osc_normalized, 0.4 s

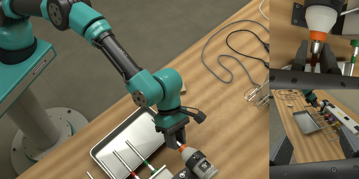R 486 -303 289, 74 64 -21, 68 -67 31, 94. L 887 17 94, 42 -45 -79, -31 -89 34, 27. Camera 1069 -340 978, -37 43 -82, 85 51 -11

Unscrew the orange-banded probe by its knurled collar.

[0.000, -0.001, 0.000, 0.000, 0.000, 0.000, -1.00, 0.002, 0.005, -0.002, 0.556, -0.190, -0.012, 0.43]
